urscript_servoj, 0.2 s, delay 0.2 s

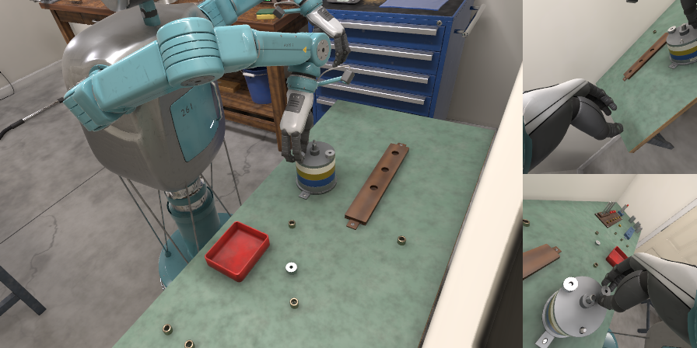R joints 126 4 -119 85 112 -104 167, 488 -108 104, 0 0 -100, -15 -99 0, 17, tips 14 30 124, 24 62 126, 6 62 126. L joints 120 66 -91 130 77 -74 53, 468 225 168, 0 0 -100, -97 25 0, 27, tips 15 -26 125, 23 -68 126, 6 -68 126. Torso joints 234. Base. Camera 722 -700 606, -38 66 -65, 91 39 -14
servoj([2.2058, 0.0777, -2.0750, 1.4856, 1.9492, -1.8210, 2.9203]) # right
rq_move(209) # right
set_thumb([0.014, 0.030, 0.124]) # right
set_index([0.024, 0.062, 0.126]) # right
set_middle([0.006, 0.062, 0.126]) # right
servoj([2.0974, 1.1500, -1.5953, 2.2720, 1.3482, -1.2890, 0.9280]) # left
rq_move(183) # left
set_thumb([0.015, -0.026, 0.125]) # left
set_index([0.023, -0.068, 0.126]) # left
set_middle([0.006, -0.068, 0.126]) # left
set_torso([0.234])
set_base([0.000, 0.000, 0.0000])

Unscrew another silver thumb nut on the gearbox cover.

servoj([2.2094, 0.0843, -2.0722, 1.5073, 1.9306, -1.8136, 2.8995]) # right
rq_move(254) # right
set_thumb([0.015, 0.039, 0.122]) # right
set_index([0.023, 0.058, 0.124]) # right
set_middle([0.006, 0.057, 0.124]) # right
set_thumb([0.015, -0.025, 0.125]) # left
set_middle([0.006, -0.067, 0.126]) # left
set_base([0.000, 0.000, 0.0001])
